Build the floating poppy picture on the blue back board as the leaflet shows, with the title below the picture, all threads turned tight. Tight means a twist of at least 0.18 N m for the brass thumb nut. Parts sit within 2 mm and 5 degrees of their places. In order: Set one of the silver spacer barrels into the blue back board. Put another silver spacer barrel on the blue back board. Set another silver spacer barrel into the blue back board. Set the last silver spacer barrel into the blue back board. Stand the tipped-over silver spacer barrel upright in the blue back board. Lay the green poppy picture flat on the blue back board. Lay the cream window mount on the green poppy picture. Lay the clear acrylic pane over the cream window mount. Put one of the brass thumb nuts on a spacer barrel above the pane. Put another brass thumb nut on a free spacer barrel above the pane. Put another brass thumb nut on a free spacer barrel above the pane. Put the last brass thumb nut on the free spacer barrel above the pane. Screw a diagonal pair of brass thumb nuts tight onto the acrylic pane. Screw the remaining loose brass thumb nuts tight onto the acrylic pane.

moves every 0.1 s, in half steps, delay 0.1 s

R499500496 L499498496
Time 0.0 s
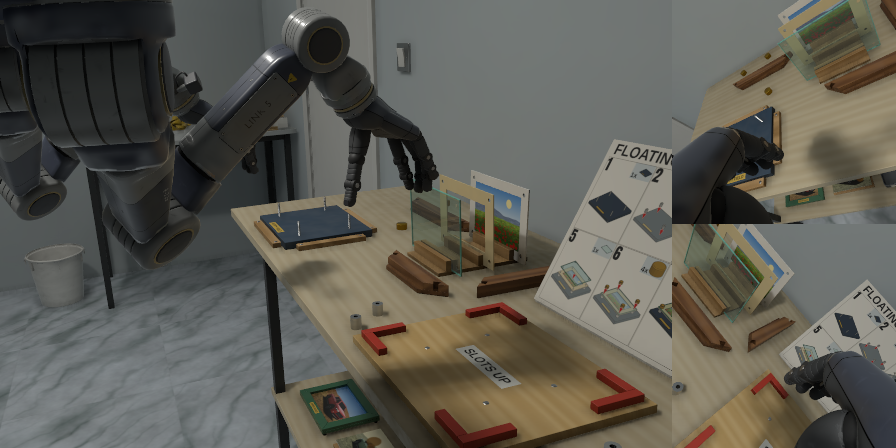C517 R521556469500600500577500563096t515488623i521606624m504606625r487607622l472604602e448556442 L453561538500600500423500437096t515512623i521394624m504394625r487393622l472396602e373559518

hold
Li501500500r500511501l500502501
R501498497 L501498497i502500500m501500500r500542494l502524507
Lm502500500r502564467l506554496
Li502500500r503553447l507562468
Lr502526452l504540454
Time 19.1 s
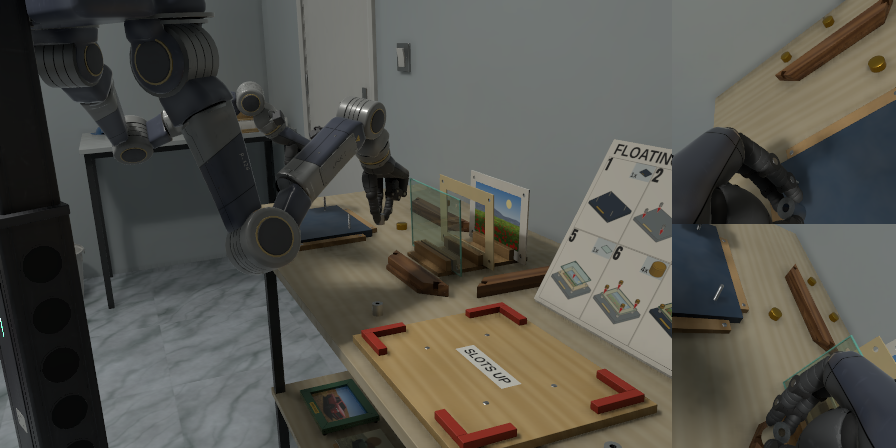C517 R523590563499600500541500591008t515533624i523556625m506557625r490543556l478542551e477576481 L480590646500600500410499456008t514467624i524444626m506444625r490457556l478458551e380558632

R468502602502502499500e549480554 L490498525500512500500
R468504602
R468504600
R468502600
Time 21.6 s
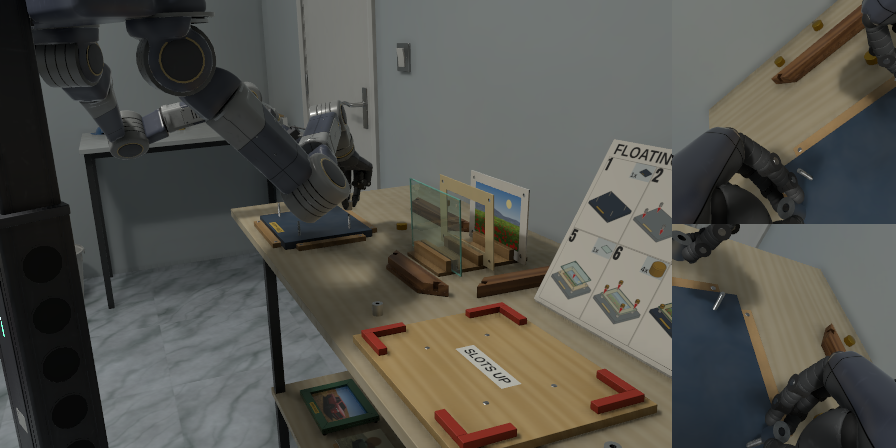C517 R508597614499600500542500591008t515534624i524556625m506557625r490543556l478542551e494565514 L478590652500600499406500466007t514467624i525446625m506444625r490457556l478458551e378555633

R499510498
R499510498
R499512498
R497512499
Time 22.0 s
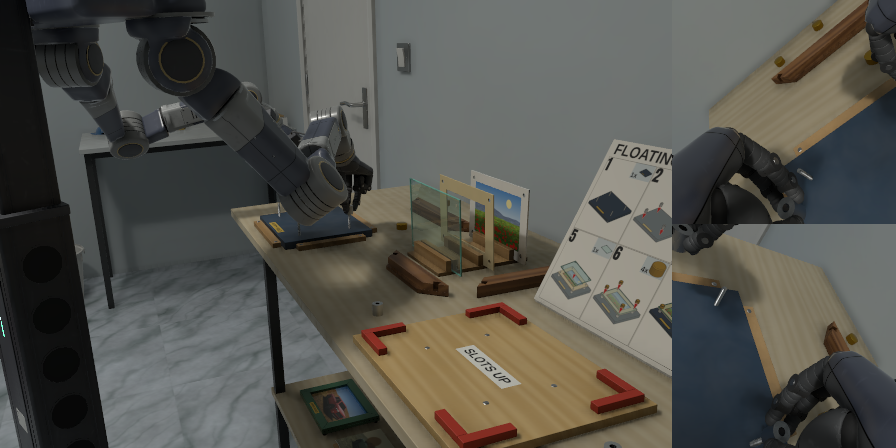C517 R508600614500600500542500591008t515534624i524556625m506557625r490543556l478542551e494566513 L478589652500600499406500466007t514467624i525446625m506444625r490457556l478458551e378555633

R497508497
hold
hold
R499500498
R499512498 Lt502480493
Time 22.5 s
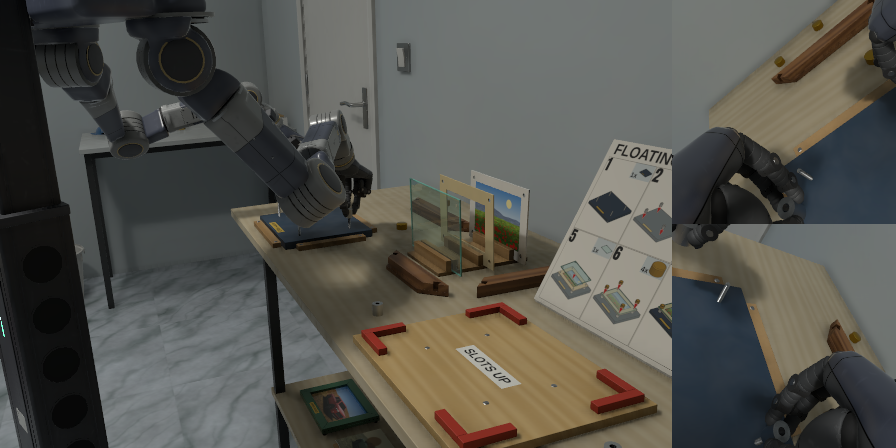C517 R508602614500600501542500591008t515534624i524556625m506557625r490543556l478542551e493566513 L478590652500600499406500466007t514467624i525446625m506444625r490457556l478458551e378555633

R499524498
R499528498t503518494m500489494
R499526498
R499516498
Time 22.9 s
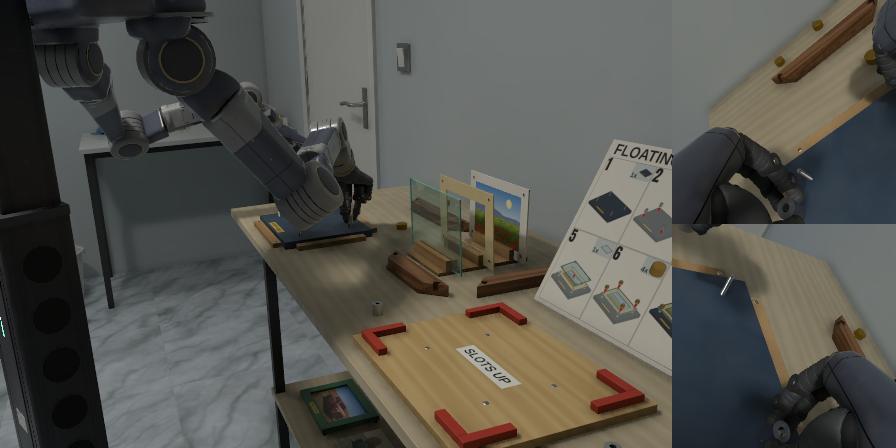C517 R508606614500600500542500591008t515534624i524556625m506557625r490543556l478542551e491568512 L478590652500600499406500466007t515467624i525446625m506444625r490457556l478458551e378555633

hold
hold
hold
hold
R497498499
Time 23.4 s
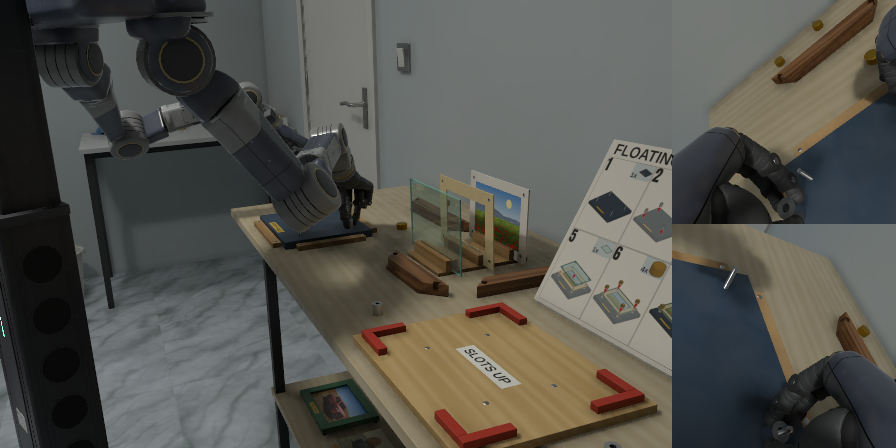C517 R508608614500600500542500591008t516533624i524556625m507557625r490543556l478542551e491568512 L478590652500600499406500466007t515467624i525446625m506444625r490457556l478458551e378555633

hold
R498498501
hold
hold
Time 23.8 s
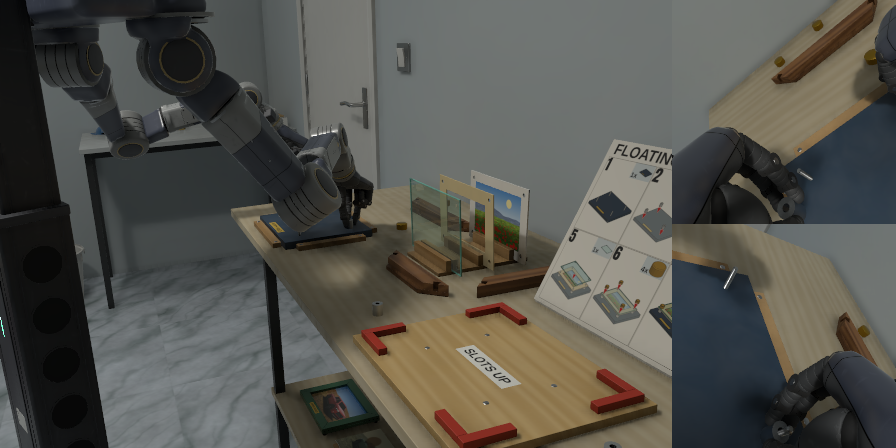C517 R508608614500600500542500591008t516533624i524556624m507557625r490543556l478542551e491568512 L478589652500600499406500466007t515467624i525446625m506444625r490457556l478458551e378555633

R497498499
R497496499t501510497i499496498m499494497 L509500501500498500500
R497494499t501500500i500500501m500499500 L529504508500490500500t503480493i496512495
R497486499t500498500i500502500m500502500 L546508514500484500500
R499476498t500497500i500503500m501503500 L559512520502480499500
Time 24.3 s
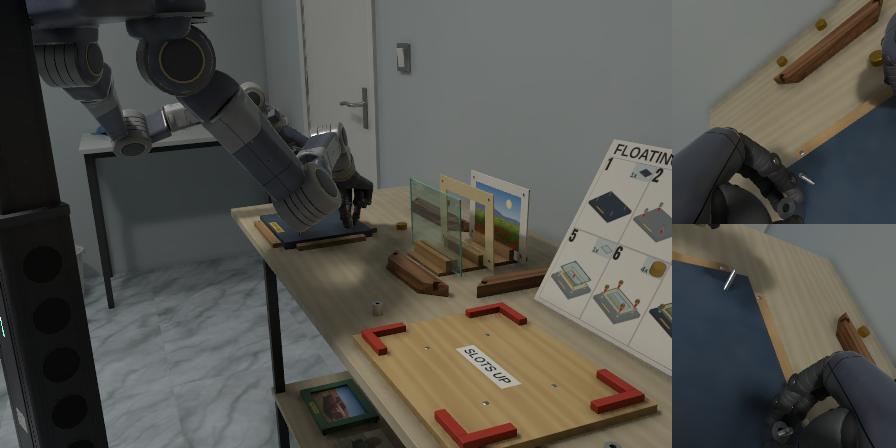C517 R508608614500600500542500591009t515532624i525556625m506557625r490543556l478542551e491568512 L481590653500600499407499463007t515467624i525446625m506444625r490457556l478458551e381555634

R500464494500496500500t500497499i500504499m500504499 L554516518502480499500
R501450487500488500500t500493500i500509500m500510500r500499502l500499501 L534524511502484499500
R502456461500480500500t500489500i500514501m500514500r501497503l500500503e520492473 L514522503502488499500
R507476424500474500500t500491500i500513501r500498506l500499504 L504512499
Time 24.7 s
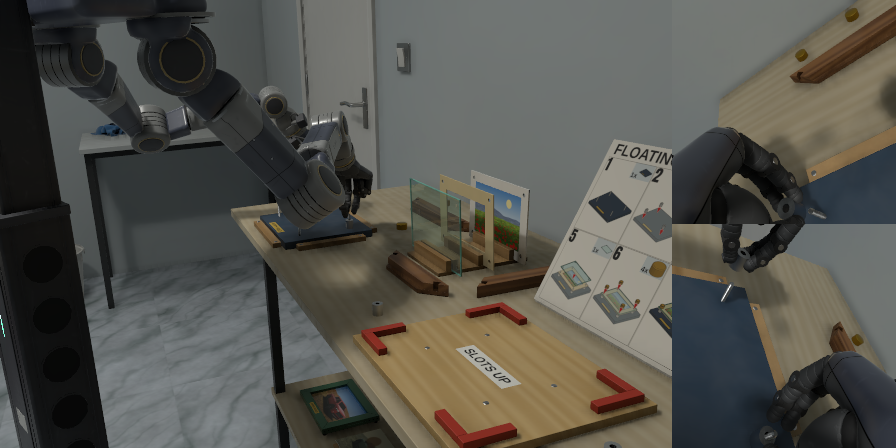C517 R508600613500600501538500593018t515528624i525561624m507562625r490542556l478542551e493567512 L492594656499600500413499451007t515467624i524445626m506444625r490457556l478458551e391553633

R510494398500468500500t500495500r500499504l501498506
R512502391500468500500i499503500m499502500r500500503
R512506391498468501500i499501500r500500502l500499502
R510506391498466501500r500500502l500500502
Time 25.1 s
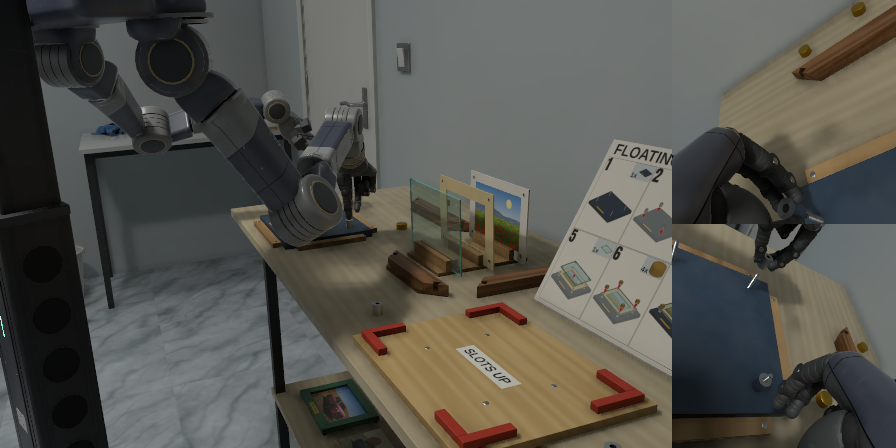C517 R510597594500600501517499599039t515520624i524573625m507574625r490540562l478540557e490571495 L493596656500600500414500448007t515467624i524445626m506444625r490457556l478458551e392553633

R510506393498466501500r500500502e470510434 L498500501
R510506391498466501500r500500502e473504442
R512506391498466501500r500500502e474502448
R512506391498466501500r500500502e476500454 Lt501479493
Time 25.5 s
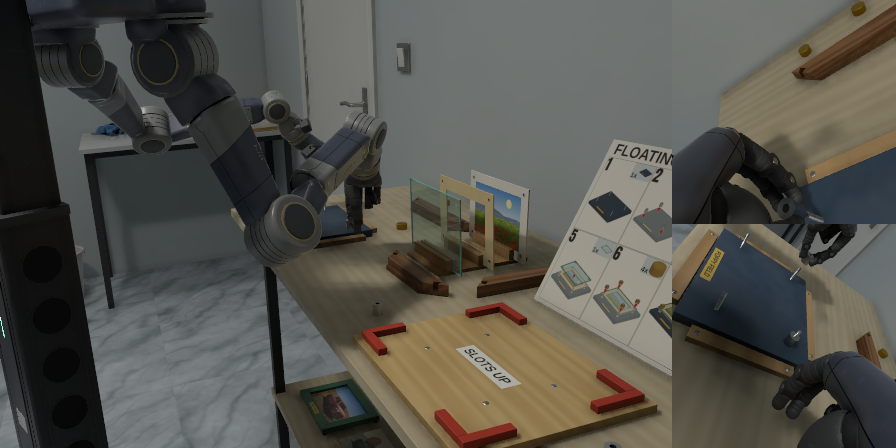C517 R512599570500600501492499600039t515520624i524574625m506574625r490540564l478540559e482574481 L493596656500600500414500449007t515467624i524445626m506444625r490457556l478458551e392553632

R510506391498466501500l501499501e481496456
R510506391498466501500e486492458
R512506391498468501500e491488459
R512506391499468503500
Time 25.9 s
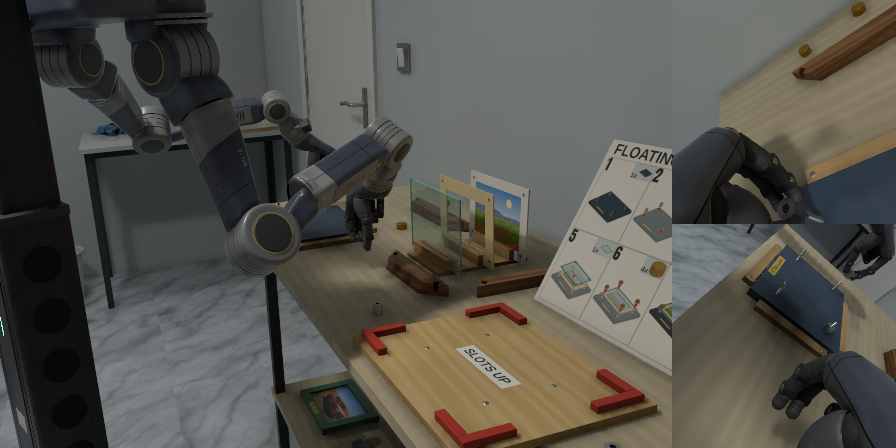C517 R515600547501600501467499594039t515520624i524574625m506574625r490540566l479539560e476573471 L493596656500600500414500449008t515467624i524445626m506444625r490457556l478458551e392553633

R512506391498466501500
R512506391498466501500
R510506391498468501500
R510506391498468501500e508464450
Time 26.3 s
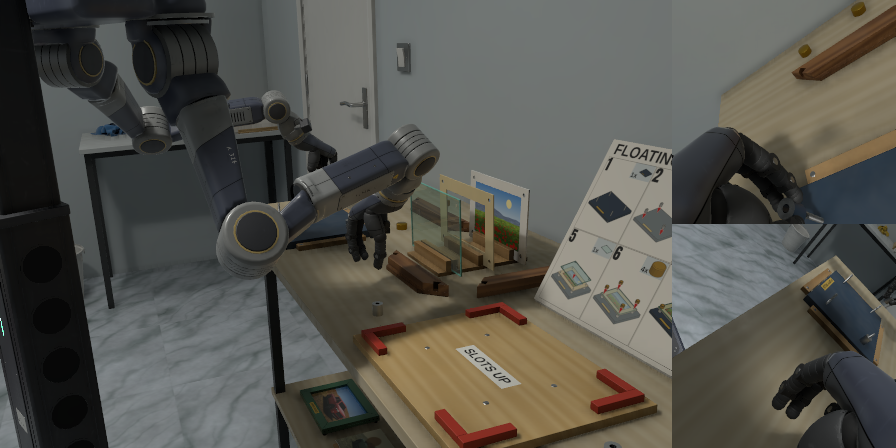C517 R517601523500600501444499583039t515520624i524574625m506574625r490540566l479539560e474570462 L493596656500600500414500449008t515467624i524445626m506444625r490457556l478458551e392553633

R509510407498472501500e515452443
R506520433498478501500e514456454
R501520463498486501500e512472474
R499510485e507488491
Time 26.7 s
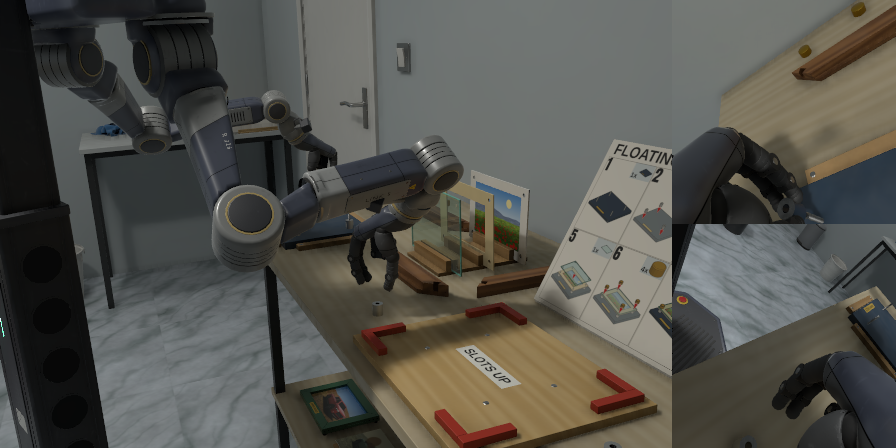C517 R519604504500600501428499570039t515520624i524574625m506574625r490540566l479539560e475562452 L493596656500600500414500449008t515467624i524445626m506444625r490457556l478458551e392553633

hold
R498498501
hold
hold
